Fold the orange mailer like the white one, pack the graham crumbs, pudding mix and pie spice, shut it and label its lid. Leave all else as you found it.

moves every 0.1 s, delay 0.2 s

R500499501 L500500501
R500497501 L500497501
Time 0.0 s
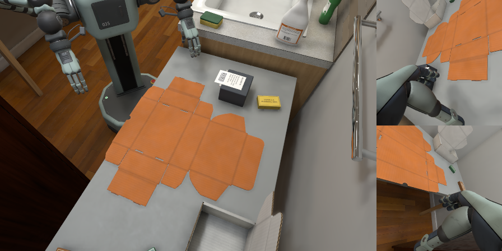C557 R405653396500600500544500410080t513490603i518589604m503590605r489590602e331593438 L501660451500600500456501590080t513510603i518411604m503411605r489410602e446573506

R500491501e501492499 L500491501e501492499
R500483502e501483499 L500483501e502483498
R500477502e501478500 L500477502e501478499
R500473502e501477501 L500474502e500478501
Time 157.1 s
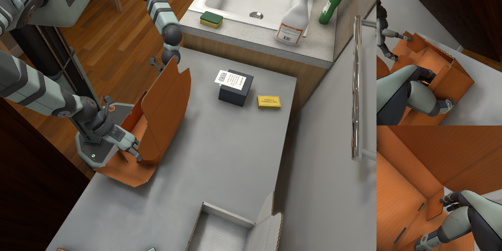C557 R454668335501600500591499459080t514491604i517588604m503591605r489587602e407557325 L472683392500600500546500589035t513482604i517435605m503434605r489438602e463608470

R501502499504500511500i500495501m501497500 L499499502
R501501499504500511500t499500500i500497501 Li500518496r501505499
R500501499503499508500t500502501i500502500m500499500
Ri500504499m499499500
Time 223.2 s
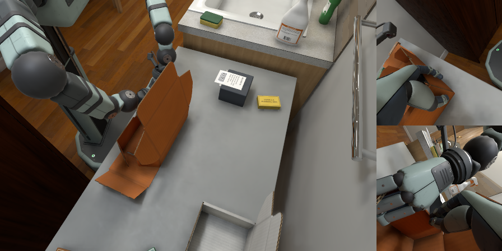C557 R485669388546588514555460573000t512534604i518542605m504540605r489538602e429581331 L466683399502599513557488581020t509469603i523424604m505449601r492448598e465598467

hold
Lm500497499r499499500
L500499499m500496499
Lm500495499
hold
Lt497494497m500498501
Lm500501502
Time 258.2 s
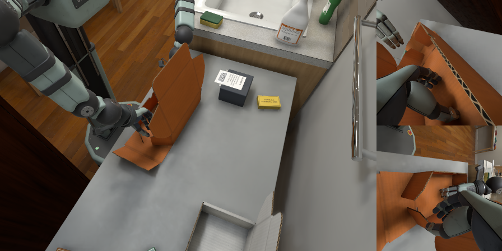C557 R468665350541588477515518597020t512523605i518556605m503556605r490556602e418554334 L485688396510599495537501593065t513500605i517423605m503421605r489421602e497609483

R506500492507516504500
R506500491508516504500 Li500495499
R506500490508516504500 Li500494499
R505500492507515504500
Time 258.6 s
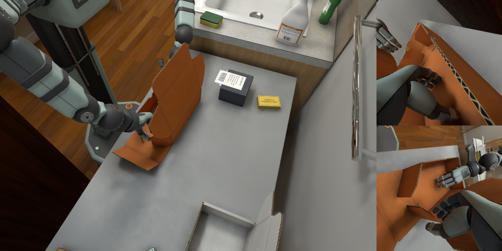C557 R471665347529593478538510592020t512523605i518556605m503556605r490556602e416557332 L485688396510599495537501593066t512500605i517423606m503421605r489421602e497609483

R503500495
R501500498501502501500 Lt500499500
Li501494499
Rr499500500
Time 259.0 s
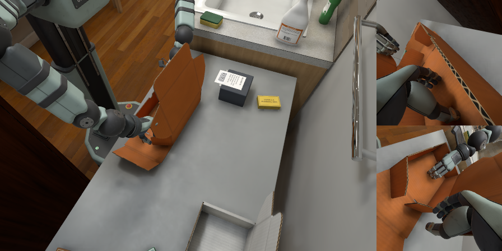C557 R472665344522596482552505585020t512523605i518556605m503556605r490556602e415558331 L485688396510599495537501593066t512500605i517422605m503421605r489421602e497609483

R500500500
Li500494500
R500500499
hold
R500501499 Li500494499
Rr500501500
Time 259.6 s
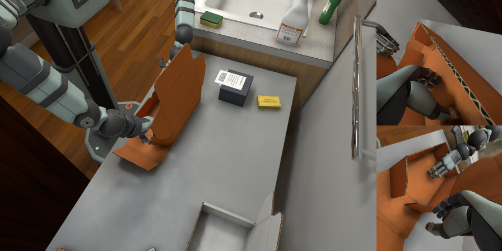C557 R472665344521596482552505585020t512523605i518556605m503556605r489556602e415558331 L485688396510599495536501593066t513500605i517421606m503421605r489421602e497609483

hold
Rt500502500i500499500r501500500 Lt500501500i501494499
Rt500506500i500496500m500497501r500496500
Rt500507500i500494500m500496501r500495500
Rt500506500i500494500m500495500r500495500
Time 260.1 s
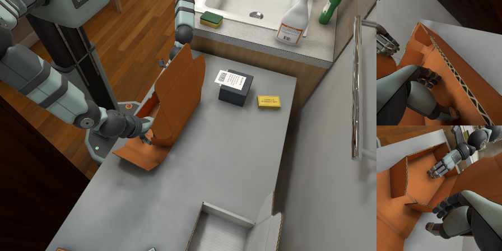C557 R472666344521596482552505585018t512524605i518555605m503555605r490556602e415558331 L485688396510599495536501593066t513500605i518421606m503421605r489421602e497609483

Rt500506500i500494500m500494500r500495500
Rt500506500i500494500m500494500r500495500
Rt500506500i500494500m500494500r500495500 Li500494498
R499507500499500497500i500495499m500494499r500494500
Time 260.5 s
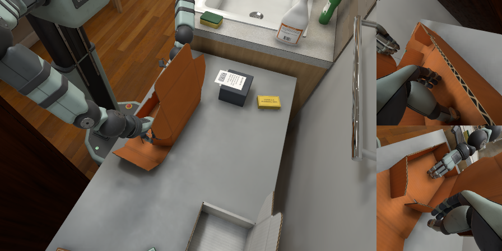C557 R472666344521596482552505585004t512532605i518548606m503549606r489550602e415558331 L485688396510599495536501593066t512500605i518421606m503421605r489421602e497609483

R498519502497500494500t501507498i500495499m500497499r500495500
R497526505497500495500t501514495i499491497m500496498 Lt501499500
R497527508498500497500 Li501500500
R497520515499500497500t501504499i499496499m500499500 Lt501497500i500501501m500498501
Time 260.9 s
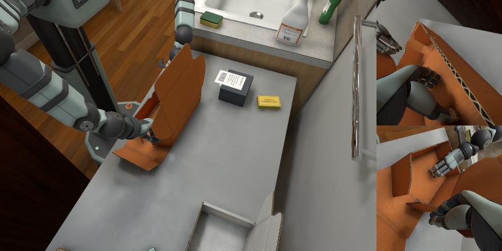C557 R472673344527594479552504585000t512537605i518544606m503543605r489543602e416564330 L485689396511599496536500593070t512502604i518417604m503423604r489421602e497609482

R497509524498500496500t501502499i500497499e501510499 Li500502501
R500502528497500495500t501501499i500498499 Lt501496500i500503501m500498501
R505501528497500494500 Lt501496501i500504501m500498501
R512500526497500494500 Li500505501m500498501
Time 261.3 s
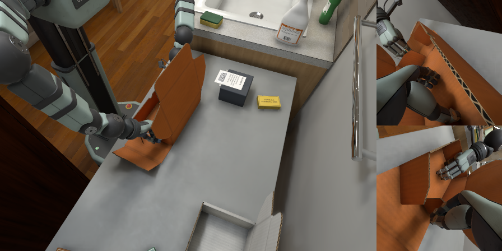C557 R471678353532592476553504585000t512536605i518542606m503543605r489543602e418570330 L485689396511599496536500593070t512502604i518416604m503422605r489421602e497609482

R517501523497500494500t501504499 Li500506501
R522501519498500495500 Lt501496501i500507502m500497502
R524500513 Lt501495501i500508502
R514500506 Li500509501m500496501
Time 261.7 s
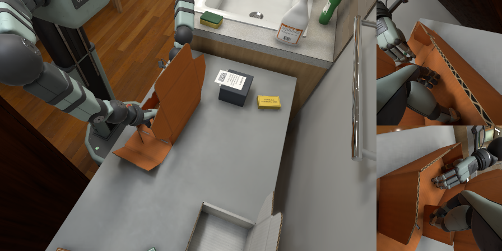C557 R477678362540588473553502585000t511535605i518541605m503542605r490542602e424573333 L485688396511599496536500593069t513502604i518417604m503423605r489421602e497609482

R496500499 Li500509501
R485500494500500501500i501500500 Li500504500m500499500
R482499490 Lt500492501i500505501m500501500
R484499489501500502500t501504498 Lt500489500i500506501m500502500
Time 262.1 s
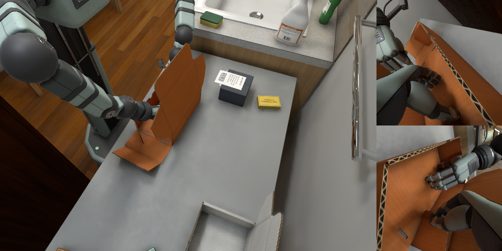C557 R479678363540587472553503585000t511535605i518541605m503542605r489542602e425573333 L485688396511599495536500593067t513500605i518419605m504423605r489421602e497609482

R487499487502500504500t501502499i500501500 Lt500490500i500505501
R490499485503500505500t500502499 Lt501492500
R492500483502500505500t500504499i499500500 Lt501495500m500501500
R494496484502500504500 Lt501497500m500499500
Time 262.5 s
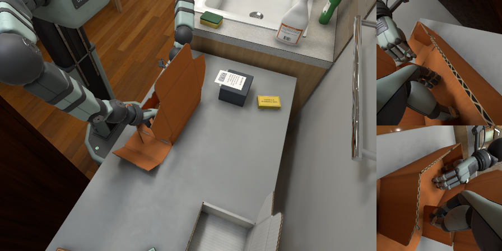C557 R473678358536590475553503585000t512534605i518541605m503542605r489542602e420570331 L485688396511599496536500593063t512497605i517419605m504423605r489421602e497609482

R496489486502500503500e489490496 Lt501499500i500504500
R498479490501500502500i500499500 Lt500501500
R498471495500500502500
R488476500502500505500 Lt500501500i500503501
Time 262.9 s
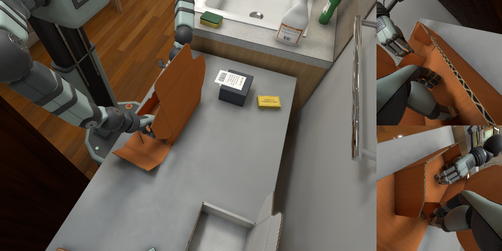C557 R471673351532592477553503585000t511535604i518542606m503543605r489542602e415565329 L485688396511599496536500593062t512497604i517420605m504423605r489421602e497609482

R472489504505500509500t501504498
R462498506506500512500 Lt500502500i500502501
R459501506506500513500t501504499i500497499 Lm500499500
R464508506506500512500t501504499 Lm500499500
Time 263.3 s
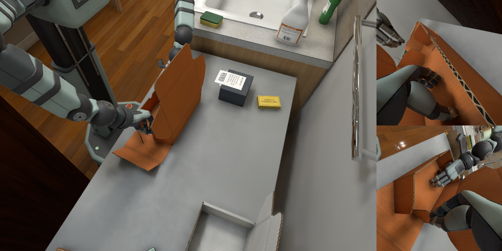C557 R460667352520596482552505585000t512536604i518543606m503543605r489542602e410556329 L484688396511599496536500593063t512497604i517420605m504423605r489421602e497609482

R475518504504500509500
R490523503502500505500 Lt501502500
R507522502501500502500
R518515505501500502500
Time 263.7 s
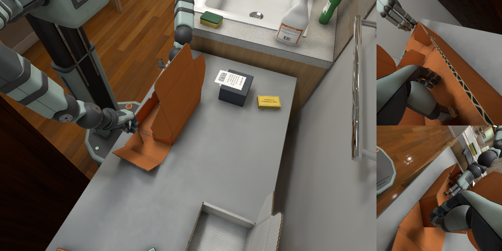C557 R448674354507599489552506585000t512536604i519543606m503543605r489542602e410560329 L484688396511599496536500593063t512497604i517420605m504422605r489421602e497609482

R525506510502500503500
R527500515503500506500e521505509
R524498519504500509500
R519498524504500509500
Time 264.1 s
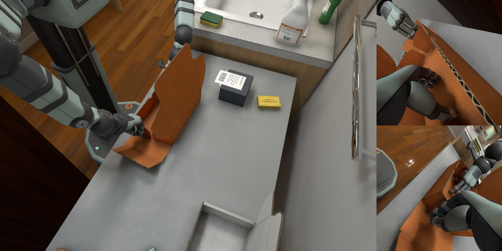C557 R457677358501600492551506586000t512536604i519543606m503543605r489542602e419564331 L484688396511599495536500593063t512497605i517420605m504422605r489421602e497609482

R514499527504500509500
R506499529503500507500
R498499530502500503500
R497500517
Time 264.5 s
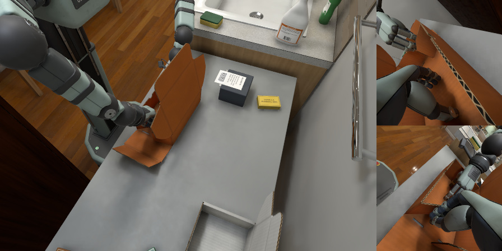C557 R463677368489599498550508586000t512536604i519542606m503543605r489542602e428565337 L484688396511599496536500593063t512497605i517420605m504422605r489421602e497609482

R501500495
R503500482499500499500
R501500478499500497500
R496500479498500495500
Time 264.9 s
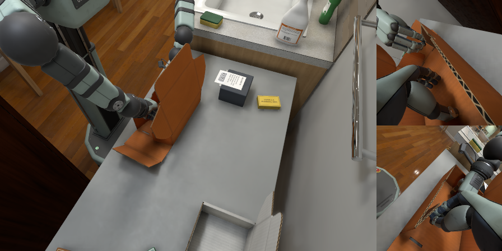C557 R463677372488599499550507586000t512536604i519543606m503543605r489542602e429565337 L484688396511599496536500593063t512497605i517420605m504422605r489421602e497609482

R492500480496500493500
R490498483496500493500
R488495485497500494500
R490484489497500495500t501505499
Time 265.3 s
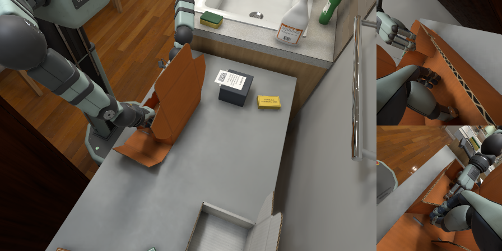C557 R460677361497600494551507586000t512536604i519543606m503543605r489542602e423564333 L484688396511599496536500593063t512497605i517420605m504422605r489421602e497609482

R494471494
R497473498
R499487501500500500500t501503499
Ri499498499
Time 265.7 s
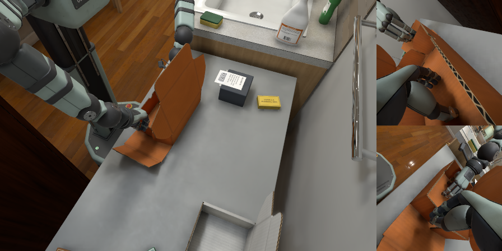C557 R457667358502600491551507586000t512537604i519543606m503543605r489542602e416555332 L484688396511599495536500593063t512497605i517420605m504422605r489421602e497609482

hold
Rt501504498
Ri500497499m500499499
R502501499499499500500
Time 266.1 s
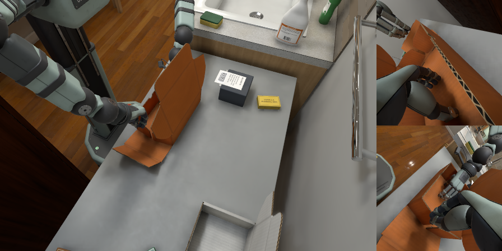C557 R457667358502600491551506586000t512536604i518543606m503543605r489542602e415555332 L484688396511599496536500593063t512497605i517420605m504422605r489421602e497609482

R510506493496496498500e507507501
R517512489494494496500
R513520492496496497500
R508524498498498499500
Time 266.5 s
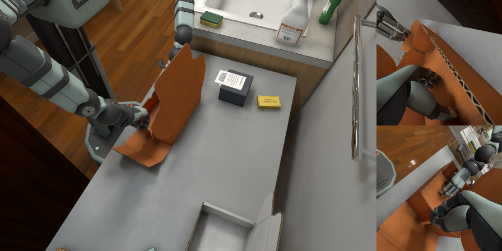C557 R461669355506599487547509588000t512537604i519543606m503543605r489542602e418557333 L484688396511599496536500593063t512497605i517420605m504422605r489421602e497609482

R505521504
R505515510
R506510514
R505509514
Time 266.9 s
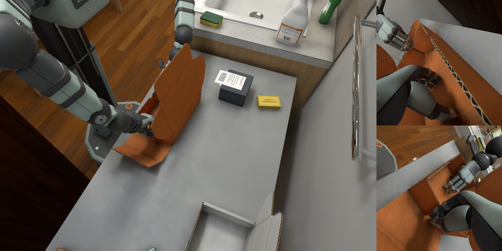C557 R466677357509599485546509588000t512536604i518542605m503542604r491536599e423564334 L484688396511599496536500593063t512497605i517420605m504422605r489421602e497609482

R504507508r499506503
R501506499
R497505492
R494501487
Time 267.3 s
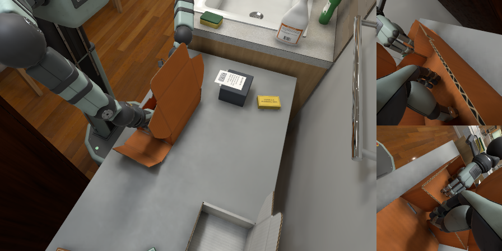C557 R466677360509599485545509589000t512536604i519543606m503543605r491535599e425565335 L484688396511599496536500593063t512497605i517420605m504422605r489421602e497609482

R495492488
R497481491
R498472496
R498472499
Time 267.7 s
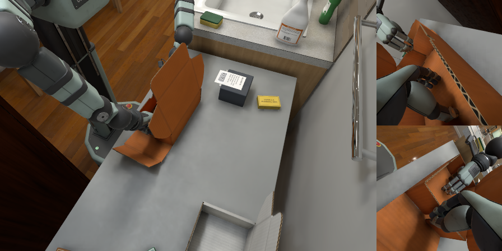C557 R465672356507599485546510588000t512536604i519543606m503543605r490542602e422561334 L485688396511599496536500593064t513498604i517420605m504422605r489421602e497609482

R498483501
R499494501
hold
hold
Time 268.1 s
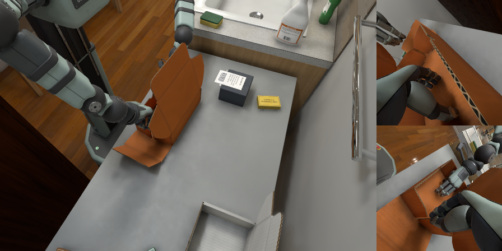C557 R464666356507599485546510588000t512536604i519543606m503543605r490542602e419554335 L484688396511599496536500593064t512497605i517420605m504422605r489421602e497609482

R490498487504500500500t501503499i500498499r500501500
R480496473507500499500t500495501i501506501m500507501r499508501e471506484
R475496466509500499500t500480502i501519502m500519502r499521501
R473499465510499499500t501474501i500524501m500522501r500523501
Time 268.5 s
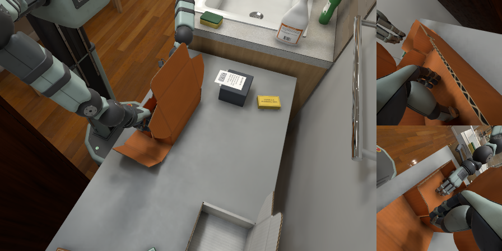C557 R460665350507599490546505589000t512536604i519544606m503544605r490544602e413555331 L485688396511599496536500593064t512497605i517420605m504422605r489421602e497609482

R474500466510499499500t501476499i500522499m500521499r501521499
R474501466510499499500t500486499i498513498m500513499
R474501466510500499500t500494499r500506499
R475502467509500499500
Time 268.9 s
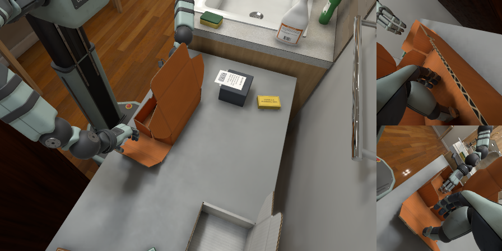C557 R448665334509599506544490589047t512509605i519569606m503569605r490569603e401561325 L484688396511599495536500593064t512498604i517420605m504422605r489421602e497609482

R480509473508499499500
R486518481507499499500
R493529491506500499500
R498535499504500498500
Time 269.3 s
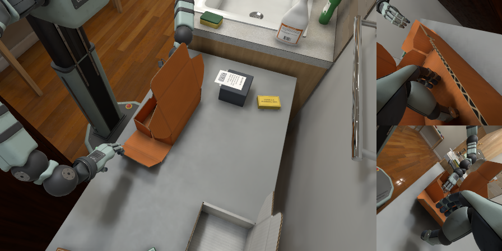C557 R439669322511598519543478587051t512508604i518571605m503571605r489571602e394574322 L484688396511599495536500593064t512498604i517420605m504422605r489421602e497609482

R500525502502500499500
hold
hold
hold
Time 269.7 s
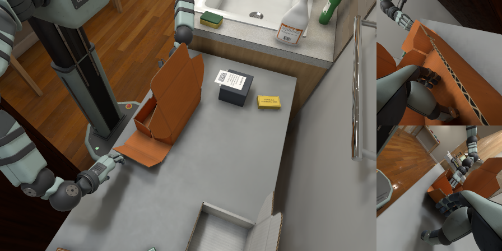C557 R439679322512596523543474586051t512508604i518571605m503571605r489571602e395586323 L484688396511599495536500593064t512498604i517420605m504422605r489421602e497609482

R500500501
hold
L501509505504500502500
L502509504507500507500
L503508504509500511500
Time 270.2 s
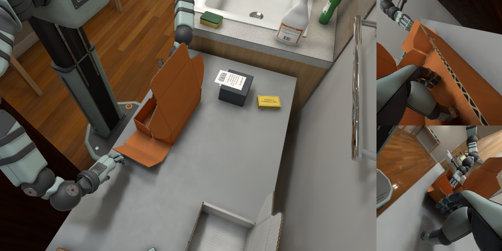C557 R439679322512597523543474586051t512508604i518571605m503571605r489571602e395586323 L485688396509600496536500593064t512498605i517420605m504422605r489421602e497609482

L503508504510500513500e495502481
L502507504510500513500t500502500i501502500m500500501
L501507505510500513500
L500507505509500510500t500501500m499499503
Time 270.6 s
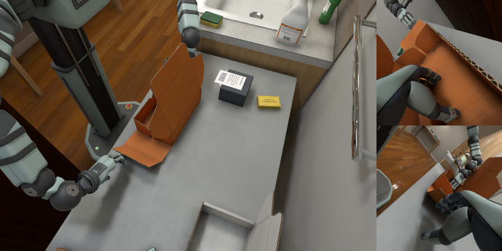C557 R439679322512597523543474586051t512508604i518571605m503571605r489571602e395586323 L485688395490599506538499593064t513499605i517422605m504422603r489421602e496608475

L499508505506500505500
hold
hold
R503504509501500499500 L498509506505500501500r500501500
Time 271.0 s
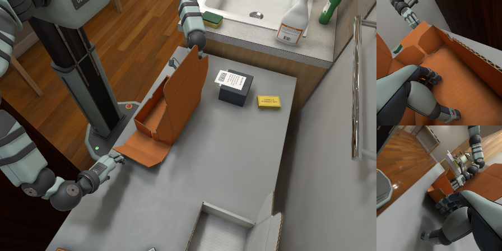C557 R439679322512597523543474586051t512508604i518571605m503571605r489571602e395586323 L486688395481598509538499593065t513500604i518422605m504422605r489421602e495608471

R506508516503500499500 L498509506506500502500
R508504518504500498500 L498509506506500503500m499498502
R508498516504500497500 L498509506r500501501
R507491515505500497500 L498509506505501501500
